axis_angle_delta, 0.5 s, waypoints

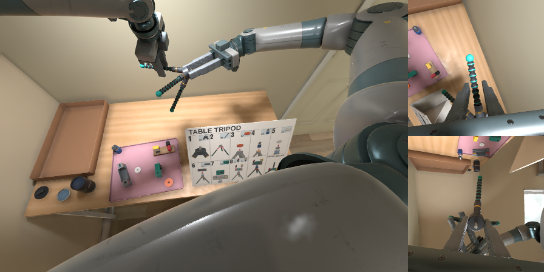R 572 -172 1222, -11 99 -12, -98 -9 19, 40. L 626 -90 1222, 33 -12 -94, 79 -50 34, 30. Base. Camera 118 -29 1610, 44 -19 -87, -40 -92 0

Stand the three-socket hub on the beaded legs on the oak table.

right position: 0.0 0.0 0.0; rotation: -0.31 -0.95 0.01 0.4; gripper: 3.1
left position: -2.7 1.3 2.6; rotation: 0.43 0.24 -0.87 1.7; gripper: 5.7
base: 0.0 0.0 0.0
